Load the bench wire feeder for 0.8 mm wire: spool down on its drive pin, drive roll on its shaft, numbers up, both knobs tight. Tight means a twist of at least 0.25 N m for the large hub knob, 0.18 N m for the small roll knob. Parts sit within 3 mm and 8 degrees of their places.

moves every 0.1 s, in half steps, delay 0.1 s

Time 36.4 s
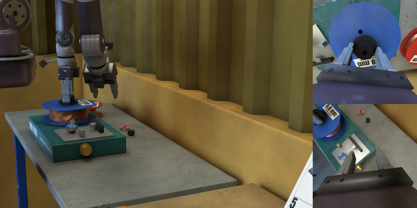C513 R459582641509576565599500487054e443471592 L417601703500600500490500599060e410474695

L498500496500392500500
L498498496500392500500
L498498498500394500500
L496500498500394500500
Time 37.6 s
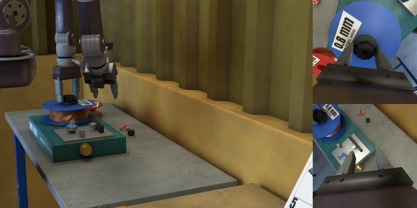C513 R459582641509576565599500487054e443471592 L417601703500600500437500422060e410474696

L498498498500394500500e498500498
L500496498500394500500e502500500
L500498498500400500500e502502500
L500498498500436500500e500502498
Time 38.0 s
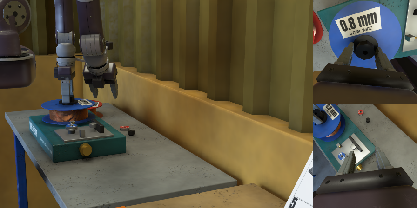C513 R459582641509576565599500487054e443471592 L417601703501600500510500401060e410474695

L498498498500476500500e478508470
Le478506470
Le478508470
hold
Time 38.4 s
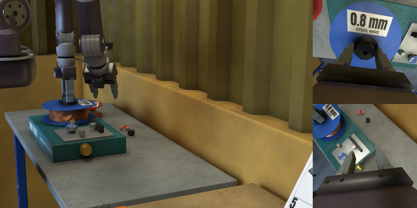C513 R459582641509576565599500487054e443471592 L417601703501600500538500407060e410474695

hold
L498500496500500500460
L498498496502500500460
L500498498502500500460
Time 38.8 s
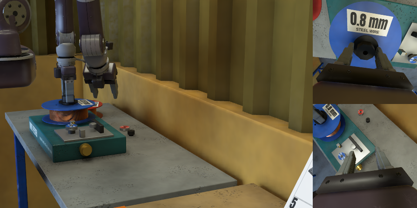C513 R459582641509576565599500487054e443471592 L417601703501600500538500407060e410474696

hold
hold
L498498498500500500460
L498498500500506500490
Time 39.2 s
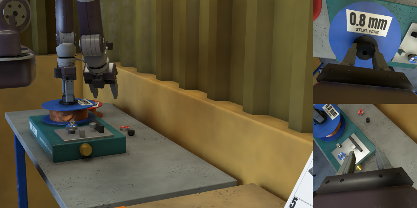C513 R459582641509576565599500487054e443471592 L417601703501600500538500407044e410474695

L498498500500544500490
L498498500500584500490
L498498500500606500500
L498498500500610500500
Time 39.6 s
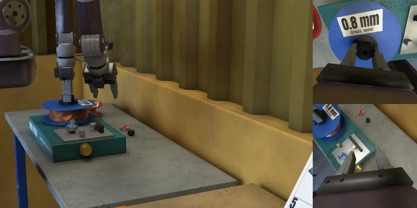C513 R459582641509576565599500487054e443471592 L417601703501600500500500400044e410474695

L498498500502610500500
L498498500502610500500
L498498500502610500500
L498498500502610500500
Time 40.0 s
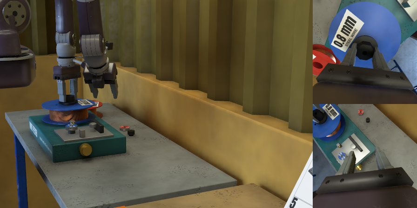C513 R459582641509576565599500487054e443471592 L417601703500600500429500429044e410474695

L498496500502610500500
L500496500502610500500
L500496498502610500500
L500496498502610500500
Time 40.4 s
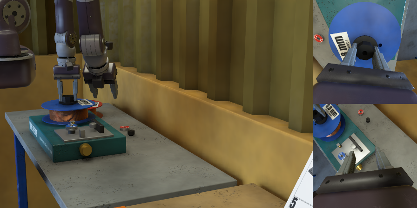C513 R459581641509576565599500487054e443471592 L417601703500600500400500500044e410475695

L500496498502610500500
L500496498500610500500
L500496498502612500500
L500496498500612500500
